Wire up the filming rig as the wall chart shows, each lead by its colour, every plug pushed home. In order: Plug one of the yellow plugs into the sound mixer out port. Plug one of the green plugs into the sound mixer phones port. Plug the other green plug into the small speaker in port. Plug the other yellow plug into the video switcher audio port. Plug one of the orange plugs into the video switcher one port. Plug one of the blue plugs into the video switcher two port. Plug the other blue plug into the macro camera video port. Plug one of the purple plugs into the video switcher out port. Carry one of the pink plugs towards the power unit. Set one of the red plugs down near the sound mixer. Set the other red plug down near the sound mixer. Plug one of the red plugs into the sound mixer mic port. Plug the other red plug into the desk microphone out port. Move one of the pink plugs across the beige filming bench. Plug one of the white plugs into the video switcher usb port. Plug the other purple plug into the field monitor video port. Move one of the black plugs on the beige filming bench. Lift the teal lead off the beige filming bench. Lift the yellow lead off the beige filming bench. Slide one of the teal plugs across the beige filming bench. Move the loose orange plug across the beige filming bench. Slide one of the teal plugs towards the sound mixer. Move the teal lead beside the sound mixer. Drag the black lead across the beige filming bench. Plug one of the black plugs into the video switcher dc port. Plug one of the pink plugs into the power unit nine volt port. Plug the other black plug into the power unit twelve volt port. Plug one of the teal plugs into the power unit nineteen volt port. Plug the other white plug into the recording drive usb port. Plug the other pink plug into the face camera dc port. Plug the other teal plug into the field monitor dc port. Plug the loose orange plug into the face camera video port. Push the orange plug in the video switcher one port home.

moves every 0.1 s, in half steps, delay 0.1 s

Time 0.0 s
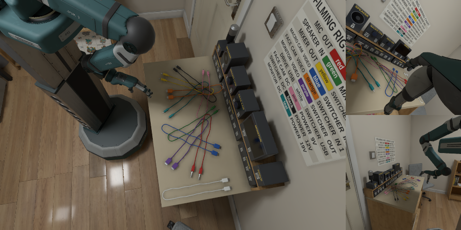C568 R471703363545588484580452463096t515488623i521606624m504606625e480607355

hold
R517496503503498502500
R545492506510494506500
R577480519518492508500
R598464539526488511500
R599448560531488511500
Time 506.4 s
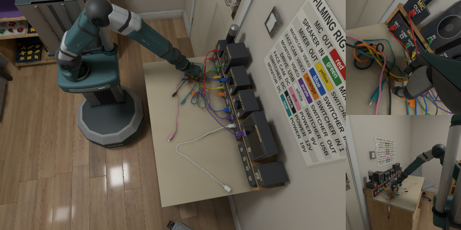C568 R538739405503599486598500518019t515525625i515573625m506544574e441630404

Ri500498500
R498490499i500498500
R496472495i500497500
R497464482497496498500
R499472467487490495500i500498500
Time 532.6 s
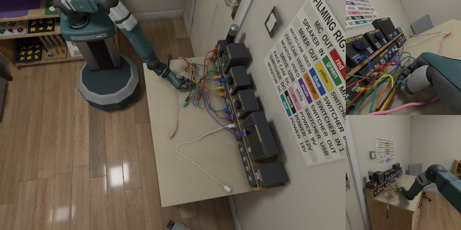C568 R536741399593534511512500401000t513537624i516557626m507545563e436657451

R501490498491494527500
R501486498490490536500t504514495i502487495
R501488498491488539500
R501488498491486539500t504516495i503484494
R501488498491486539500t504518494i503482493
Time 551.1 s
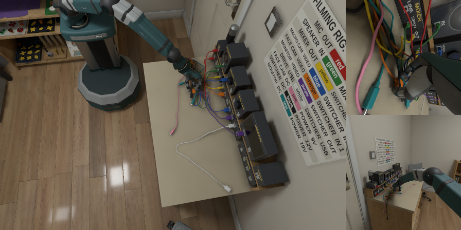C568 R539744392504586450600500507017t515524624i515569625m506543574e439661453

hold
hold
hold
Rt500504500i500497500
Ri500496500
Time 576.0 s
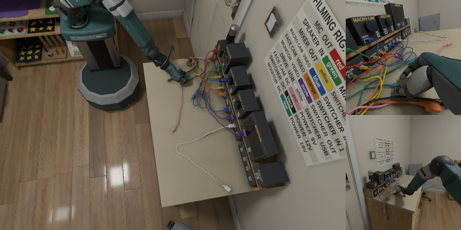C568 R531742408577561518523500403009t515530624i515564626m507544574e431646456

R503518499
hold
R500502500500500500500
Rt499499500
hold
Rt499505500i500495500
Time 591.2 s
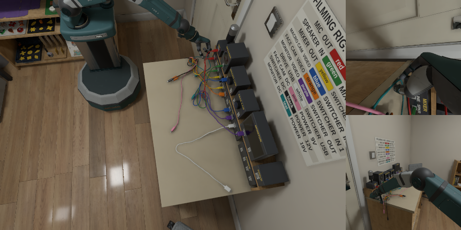C568 R560744451527581448589500546008t515530624i515563625m507544574e446657477

hold
Rt501506500i501495500
Rt501506500i501494500
Rt500505500i501494500
Rt500505500i501493500
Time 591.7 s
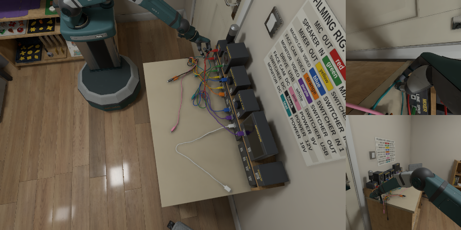C568 R560744451527581448589500546000t515537625i515560626m507544574e446657477

Rt500506500i501491499
Rt500507499i501490498
Ri501490497
Ri501494498
Rt501508496i502489496m500500498
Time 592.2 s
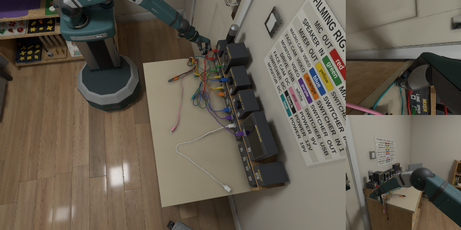C568 R560744451527581448589500546000t514543625i516553626m507544574e446657477

Rt502515493i503483493m500500497
Rt503518492i504479491m500500497
Rt503517493m500500497
Rm500500497
Rm500500497
Rm500500497
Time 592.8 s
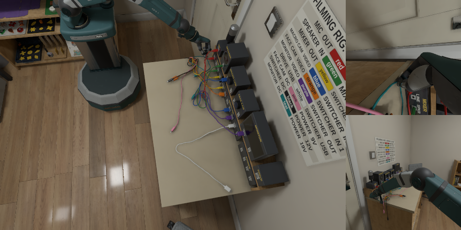C568 R560744451527581448589500546000t513544624i516553626m507544569e446657477

Rm500500497
Rm500500497
Rm500500497
hold
Rm500501498
hold
R498500499t504515494i504481492
R497492498t503505497i502491496m500499503
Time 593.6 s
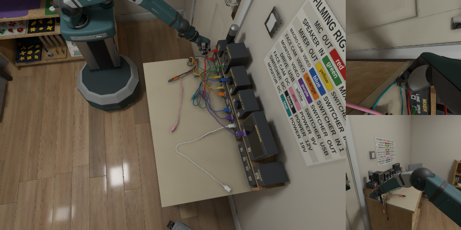C568 R560744451527581448589500546000t513544624i516552626m507545563e446657477

R495482497t502492500i499507500m500500506
R495474497t502486501i499513500m500498508
R495474497t501487501m500499507
R495476497m499500505
R497482498m500500502
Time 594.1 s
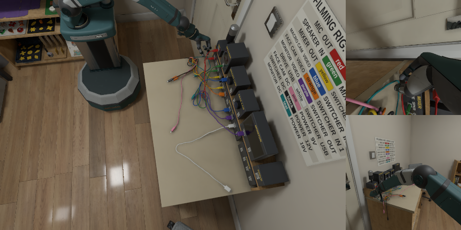C568 R559739450527581447589500545007t515531624i516563626m507543572e444654477

R499488497m500500502
Rm500500501
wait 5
Rt500502500i500498500
Rt501507498i501493498m500500499
Rt500502499i500497499m500501500
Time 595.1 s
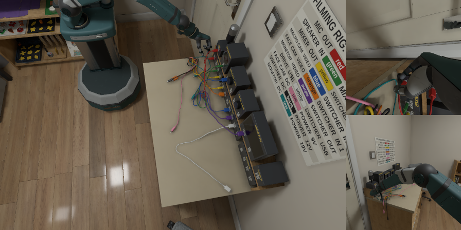C568 R559737450526581447589500545009t515530624i516564626m506543574e444653477

Rt501507498i501492498m500500498
Rt501512497i501489497m500500497
Rt501515496i502486495
Rt499494502i499505502m500500502
Rt499491503i499509503m500500502
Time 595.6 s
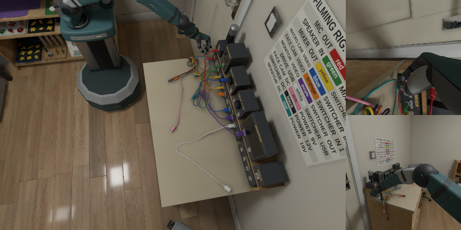C568 R559737450526581447589500545000t516541621i517552622m506543571e444653477

R501502503498498496500m500500502
R503510506492494486500i499504501m500500501
R507518509488492481500
R508522502489494484500
R509520496494498490500
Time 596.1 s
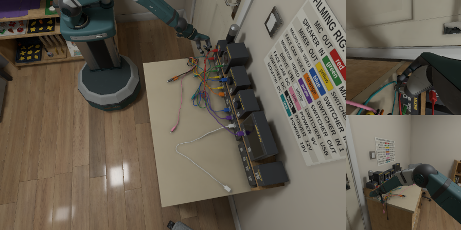C568 R560739451536575444587495549005t515532624i515561625m506543574e444653477

R508518491498500496500
R506514490
R506512490
R505510491
hold
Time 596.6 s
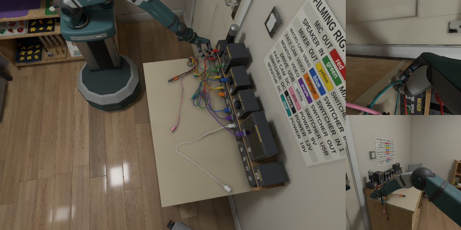C568 R563743449538573443587494549005t515532624i515561625m506543574e446657477

hold
R500500500
hold
Rt500505500i500495500
hold
Rt501505500i501494500
Rt501505500i501494500
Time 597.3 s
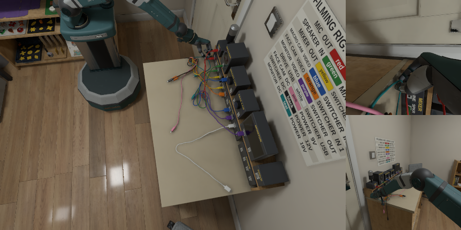C568 R563744448538573443587494549000t515536624i516557626m506543574e446658476

Rt501505500i501494500
Rt500505500i501494499
Rt500506500i501494498
Rt500507499i501494498
Rt500506499i500498499
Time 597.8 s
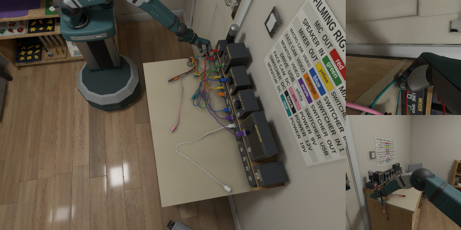C568 R563744448538573443587494549000t515540625i517553626m506543574e446658476

Rt501507497i501492498m500500499
Rt501510496i502489496m500500497
hold
Rm500500497
Rm500500497
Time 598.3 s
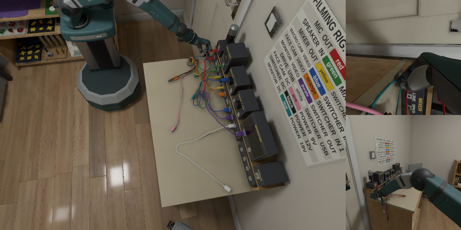C568 R563744448538573443587494549000t515541625i517552626m506544571e446658476

Rm500500497
R499498502m500500497
R495496509502500501500m500500497
R490494513503500502500m500500497
R489494515505500503500i501490497m500500497
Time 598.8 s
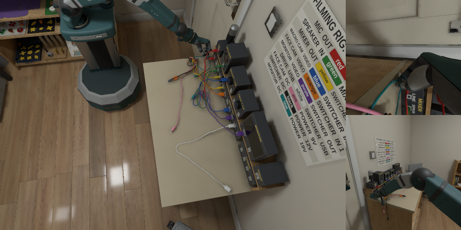C568 R562743449537573443587494549000t515541625i517552626m506544567e446657477

R490494513505500503500m500500497
R492492514503500502500i501489496m500501498
R493494512503500502500t501511496
R496498507t501512496i502489496m500501499
Ri502488496
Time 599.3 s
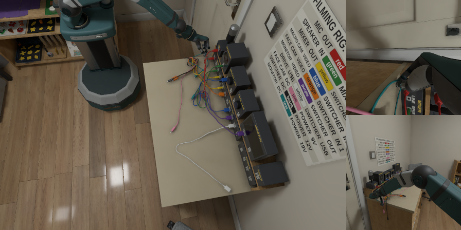C568 R560742453535576445587494548000t515541625i516552626m506545563e444654478

Rt501512496
Ri502487495
R498500503502500501500t501514495
R497500512502500504500i502487495
R496500519504500505500t501514495i502486495
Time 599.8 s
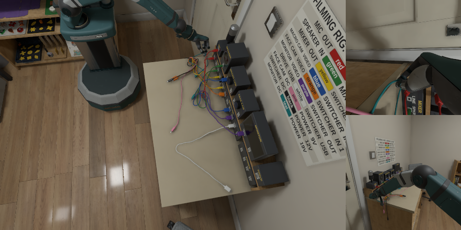C568 R560742453535577446587494548000t515541625i517552626m506545563e444654478

R497498521504500505500
R494500522505500507500t502515494
R496498523505500507500i502485494
R495498525505500507500t501516494
R496498523504500505500t501517494
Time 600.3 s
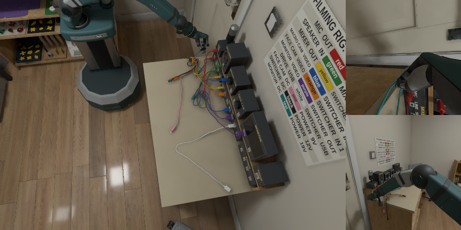C568 R559742459530581449588497548000t516541625i518551626m506545563e444653480

R496500523504500505500i501485494
R496500523505500507500
R496500519t501517493i502484493
R498500511t502518493i503483493
R500500504502500501500
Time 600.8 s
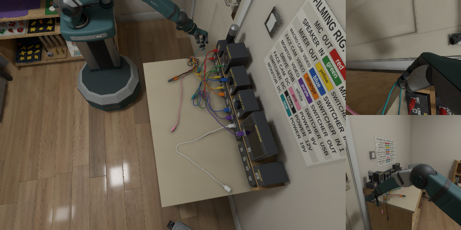C568 R557743464527584452587500548000t516541625i518551626m506545563e444652482

Rt501518493
Ri501482492
Rt501519493
hold
hold
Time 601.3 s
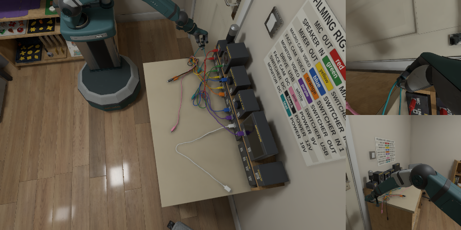C568 R557743465526584452588500548000t516541625i519551626m506545563e444652482

Rt501519492
Ri501481491
Rt501520492
hold
hold
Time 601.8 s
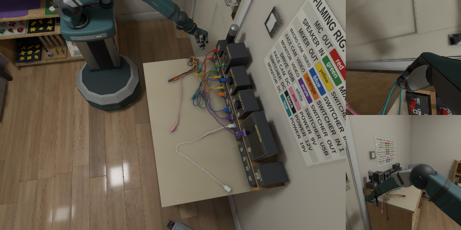C568 R557743465526584452588500548000t516542624i518552626m506545563e444652482

hold
hold
hold
hold
hold
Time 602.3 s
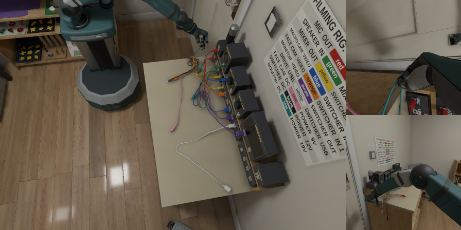C568 R557743465526584452588500548000t516542624i518552626m506545563e444652482

hold
hold
hold
hold
hold
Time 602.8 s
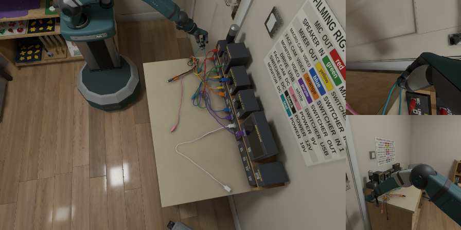C568 R557743465526584452588500548000t516542624i518552626m506545563e444652482

hold
hold
hold
hold
R493500508
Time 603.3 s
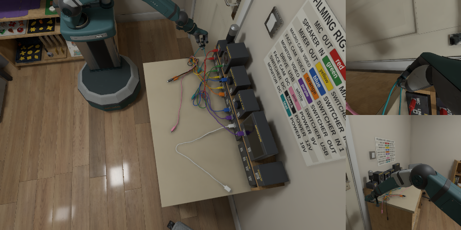C568 R557743465526584452588500548000t516542624i518552626m506545563e444652482

R487500514502500501500
R484500519503500502500
R484500519503500502500
R484500519503500502500
R484502516503502502500
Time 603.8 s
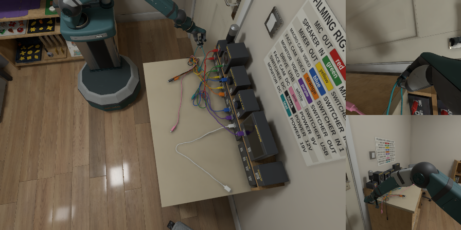C568 R554743469525585454588500548000t516542624i518552626m506545563e443650484

R485500517503502502500
R486500515503500502500
R491500511
hold
hold
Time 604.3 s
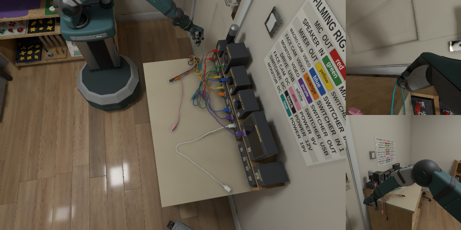C568 R551743472524586456588500548000t516542624i518552626m506545563e441647485

hold
hold
hold
hold
hold
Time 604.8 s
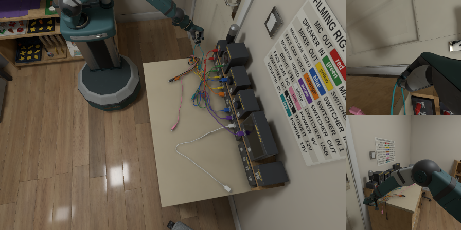C568 R551743472524586456588500548000t516542624i518552626m506545563e441647485

hold
hold
hold
hold
hold
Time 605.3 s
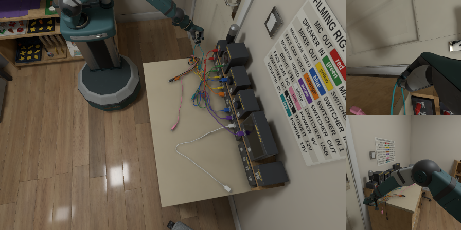C568 R551743472524586456588500548000t516542624i518552626m506545563e441647485

hold
hold
hold
R507498488498500499500
R515498474498502499500
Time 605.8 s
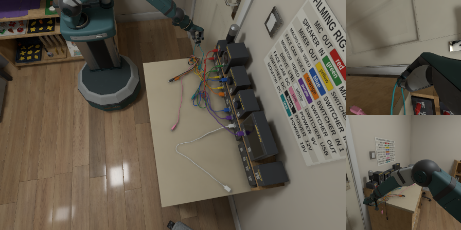C568 R551743472524586456588500548000t516542624i518552626m506545563e441647485

R519500467498502499500
R519500467497502498500
R517500466
R516500468497502498500
R518500469
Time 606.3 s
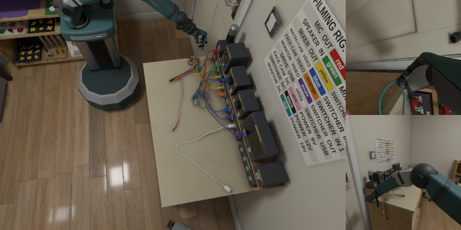C568 R556743464524585453589500546000t516542624i518552626m506545563e444651482

R516500472497500498500
R511500481
hold
hold
hold
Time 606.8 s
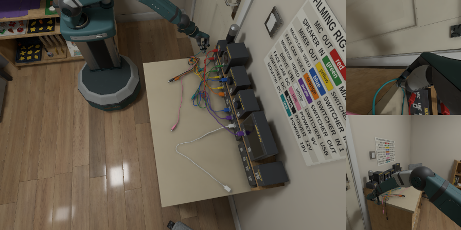C568 R559743459525584451589501546000t516542624i518552626m506545563e445655480

hold
Rt501517493i502482492
Rt501507496i501492496m500499504
Rt500493499i498508500m500499509
Rt500486500i498514500m500500508
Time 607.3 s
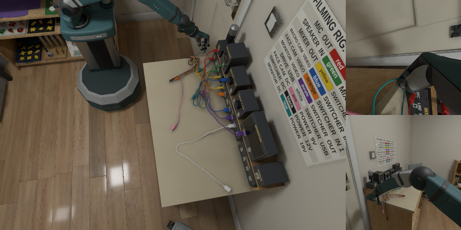C568 R559743459525584451589500546000t515542624i518552625m506544565e445655480

Rt500484501i497516500m500500506
Rt500490501i499509500
Rm500500502
Ri500499500m500500502
Rt500501500i500499500
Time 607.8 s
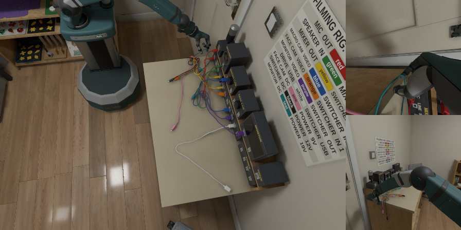C568 R559743459525584451589500546013t515527624i515567625m507544573e445655480

Rt500501500
hold
hold
hold
hold
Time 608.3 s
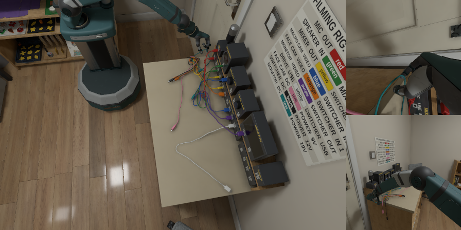C568 R559743459525584451589500546012t515528624i515566625m507544574e445655480

hold
R491484507506504501500
R483466513510508503500
R477456519511508504500
R479458520512508507500
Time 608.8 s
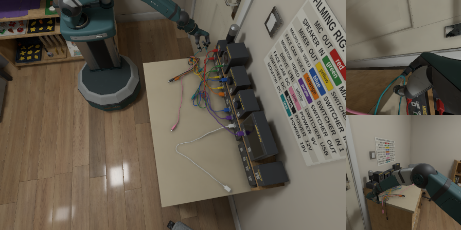C568 R557739461522586454590500543012t515528624i515566625m507544574e444652481

R481460517512510507500
R483464513511508504500
R488478509
R495492504503502502500
hold
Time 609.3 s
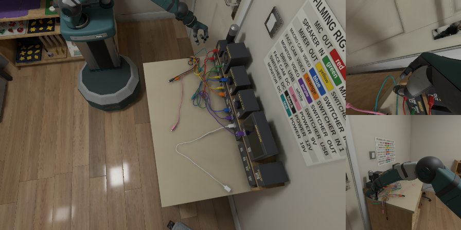C568 R553731465516590460593500537012t515528624i515566625m507544574e439645482

hold
hold
R492490482512516500500t500502500i500499500
R481478461525534501500t500503499i500498499
R467464437538554502500t501509498i501492498m500500498
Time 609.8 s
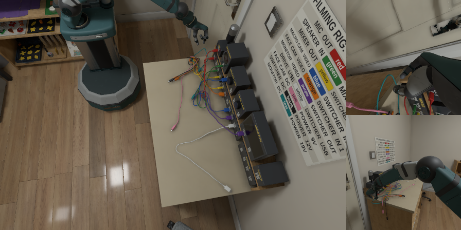C568 R552730463513593465595498530011t515529624i516566625m507544574e439645482

R461458424547568499500t500502500i500498500m499500500
R455458414552576498500t500507499i500494499m500500498
R452460412550578497500t500512497i501489497m500500497
R446476410546576490500t499500500i499500500m500500501
R440496409539572481500t499492502i499506502
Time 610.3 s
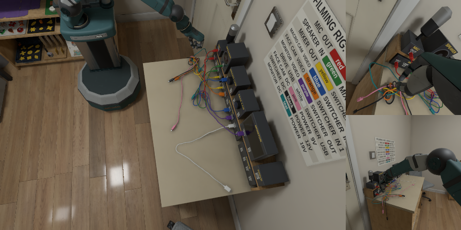C568 R540720444504600503594497466000t516540622i517555623m506544571e432638474

R436512412534568474500m500500502
R437518414531562472500t500494501m500500501
R438524420527558470500
R438526420527556470500
R440536428524550470500
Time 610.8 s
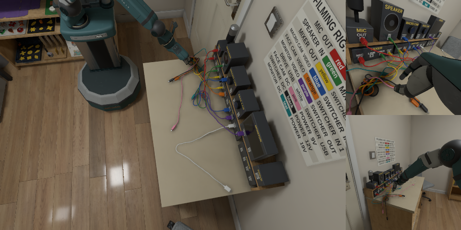C568 R526724424536591521559496419008t515530624i515562625m506544574e422631467

R449542437522544474500
R469546461515526483500
R488542481504510493500
R497528494
hold
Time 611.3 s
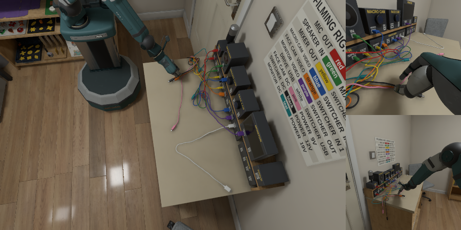C568 R519734413555581521536500407008t515530624i515563625m506544574e421633461

hold
hold
R507510504
R512518507500498500500
R517524507
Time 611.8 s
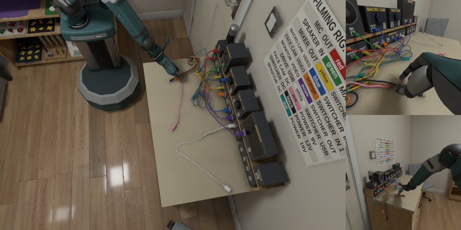C568 R519736413555581521536500407008t515530624i515563625m506544574e422634461

R517524507500498500500
R515524506500498500500
R513520505500498500500
R507512504
hold
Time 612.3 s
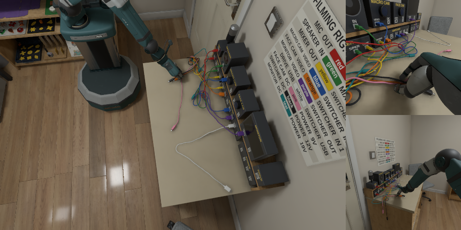C568 R523741415554581522538500408008t515530624i515563625m506544574e426638460

hold
R500500500
Rt500505500i500496500
hold
Ri501495500
Rt500504500i501495500
Rt500504500i501495500
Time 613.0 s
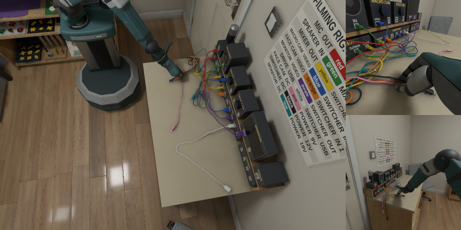C568 R523742415554581522538500408002t515535624i516559625m506544574e427639460

Rt500504500i500495500
Rt500504500i500495500
Rt500504500i501495499
Rt500504500i501494498
Rt500506500i501494498
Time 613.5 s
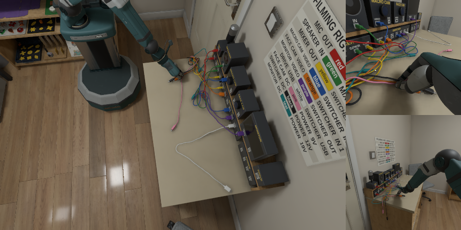C568 R523742415554581522538500408000t515539625i516553626m506544574e427639460

Rt500506500
Rt500504499i500499500
Rt501512495i502489496m500500498
Rt502520491i503480492m500500497
Rt503526488i505475488m500500497
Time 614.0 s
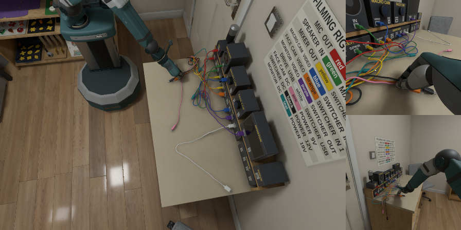C568 R523742415554581522538500408000t515541625i517552626m506544574e427639460

Rm500500497
Rm500500497
Rm500500497
Rm500500497
R500498500499498502500m500500497
